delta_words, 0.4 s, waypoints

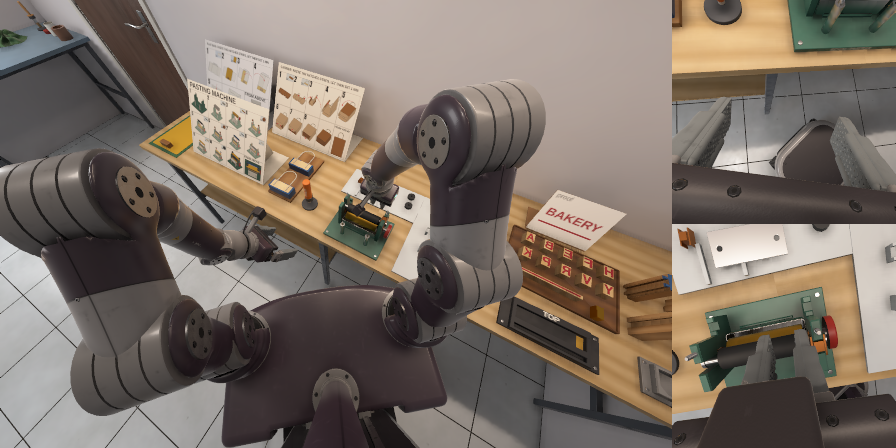R 136 577 421, 18 94 28, 85 0 -52, 21. L -166 613 297, 44 79 43, 71 -1 -70, 94. Base. Camera 744, 0 86 51, 100 0 0

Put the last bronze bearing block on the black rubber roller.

R left 39 down 45 away 139 tipaway 3 cw 4 tipright 2 L away 1 B500500500
